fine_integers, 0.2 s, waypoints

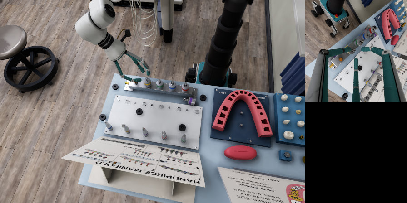R 425 -356 112, 3 57 -82, 90 35 27, 39, tips 0 -26 200, 23 13 199, -23 13 199. Base. Camera 905 -146 868, -42 -17 -89, -22 97 -8
42462,-35650,11203,-14609,-23308,-7436,3934,0,-2601,19951,2255,1306,19917,-2275,1288,19944,0,0,0

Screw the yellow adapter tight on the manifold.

42613,-35410,11203,-8094,-28321,-7233,3876,0,-2617,19953,2272,1326,19921,-2259,1286,19946,4,50,1
